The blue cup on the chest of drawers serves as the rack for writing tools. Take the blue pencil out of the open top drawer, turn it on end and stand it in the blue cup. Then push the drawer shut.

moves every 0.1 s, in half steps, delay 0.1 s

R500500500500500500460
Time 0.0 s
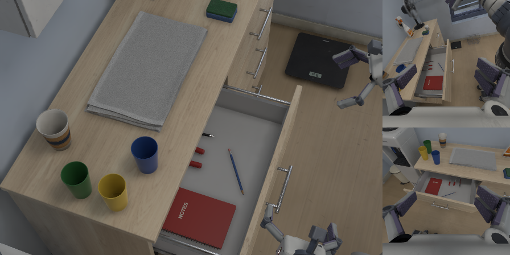C557 R577763448422562507511502599120e646766494 L546763361513548587593525472120e566774262

R490512503498504498460
R475528508494508494460
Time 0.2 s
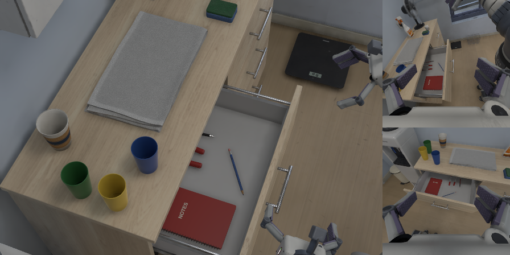C557 R577763448422562507511502599120e646766494 L546763361513548587593525472120e566774262

R453550514489514489460
R437566517487520487460
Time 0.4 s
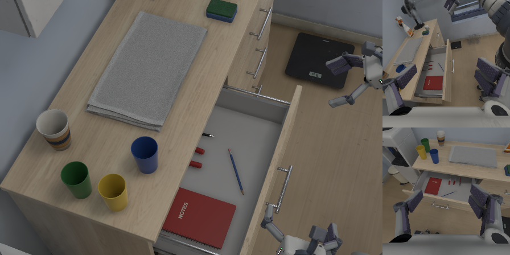C557 R572768449425565509516506599081e644767494 L546763361513548587593525473120e566774262

R431578519485524487460
R427584522485526487463
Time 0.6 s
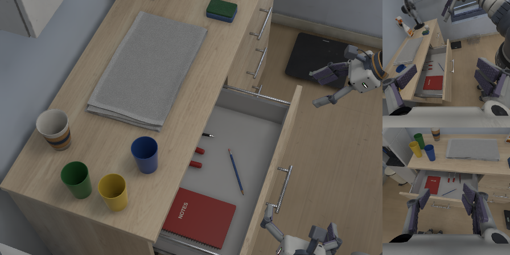C557 R567774451428569511522509597063e642767494 L546763361513548587593525473120e566774262

R430586524485528487500
R430586524485528487500e446520498
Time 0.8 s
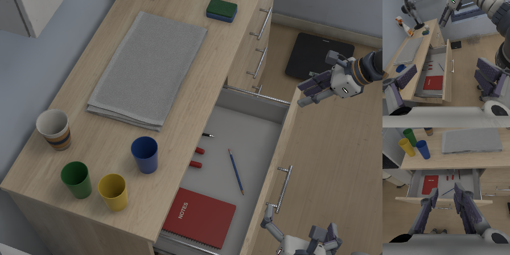C557 R560782453433573513531512594036e637768494 L546763361512548587593525473120e566774262

R430586524483528489500e446526498
R432588523483528489500e450528496
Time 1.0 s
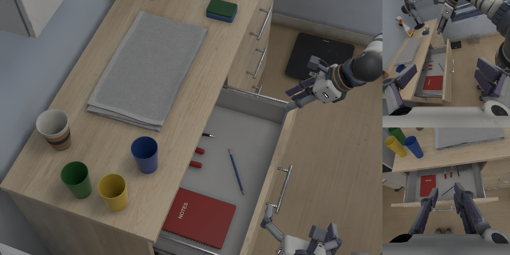C557 R551793456439577515543517589036e629771494 L546763361512548587593525473120e566774262

R434590523485528489500e449528494
R436590523485528491500
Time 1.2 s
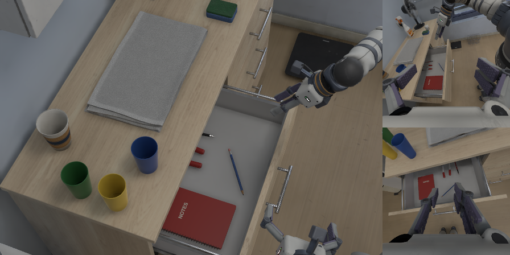C557 R544802458444581517553519583036e624774493 L546763361512548587593525473120e566774262

R438592525485528491500
R438594525483528491500
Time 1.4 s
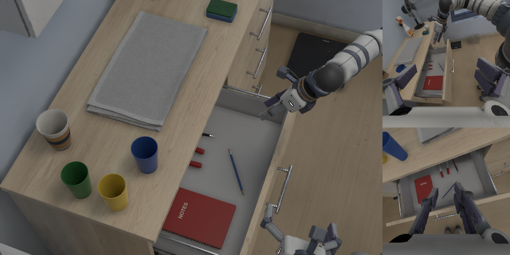C557 R538811460449584517561521576036e619777492 L546763361512548587593525473120e566774262

R440596525483528491500
R444596524485528491500e453540484
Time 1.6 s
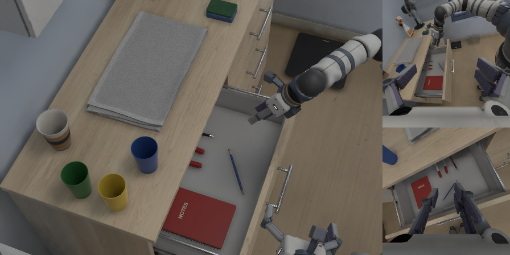C557 R532821463453587517569523569036e614779490 L545763361512548587593525473120e566774262

R450598524485528489500e450544480
R454600522483528489500e456544479
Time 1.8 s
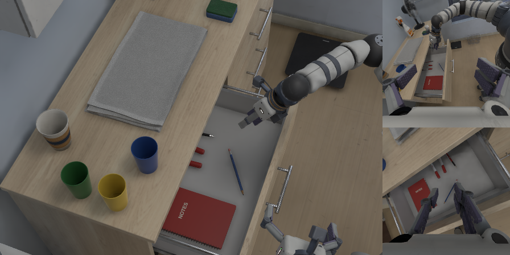C557 R526831465459590517576523561036e609784488 L546763361512548587593525473120e566774262

R458602521483526487500e456542475
R464604521483526487500e456544471
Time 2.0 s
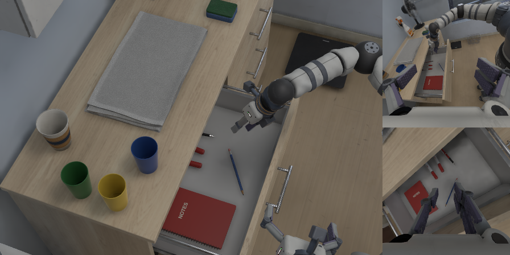C557 R523838467463592515581524554036e607786487 L546763361512548587593525473120e566774262

R469604520481526485500e457546469
R477602518481526483500e459548465
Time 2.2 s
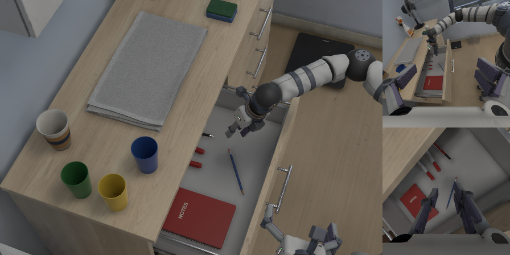C557 R519851469471595511588521543036e600792482 L546763361512548587593525473120e566774262

R489600515480524479500
R499594510480522477500
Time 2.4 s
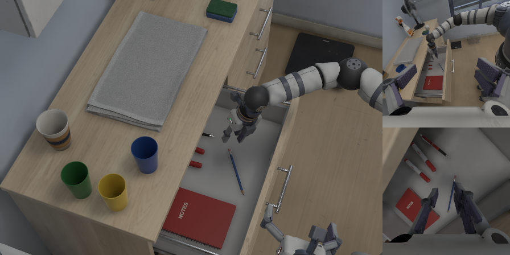C557 R517861471479598507593517534036e595797478 L545763361512548587593525473120e566774262

R505580508482518479500
R508560503487512483500
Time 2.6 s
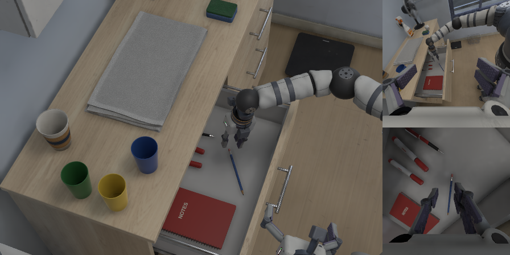C557 R518870472488599501596512527036e591801474 L545763361512548587593525473120e566774262

R508534501493506490500
R504514500
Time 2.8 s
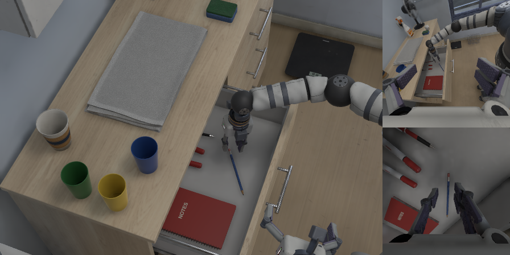C557 R519874472492600498597508524036e590803471 L545763361513548587593525473120e566774262

R500502500
hold
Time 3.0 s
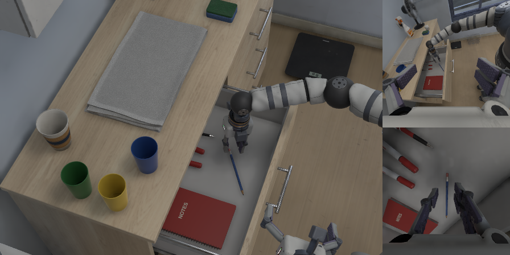C557 R519875472492600498597508524036e590803471 L546763361513548587593525472120e566774262

hold
R500522500
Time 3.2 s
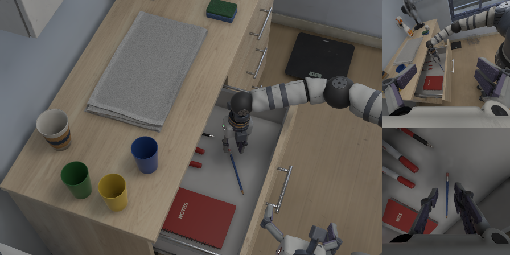C557 R519875472492600498597508524036e590803471 L545763361513548587593525472120e566774262

R500544498500502500500
R500560496
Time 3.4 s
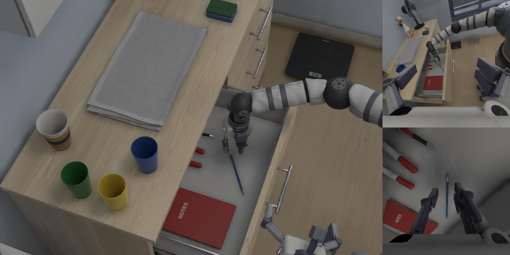C557 R519877472492600498597508524036e589804471 L546763361513548587593525472120e566774262

R498558498
R500548498
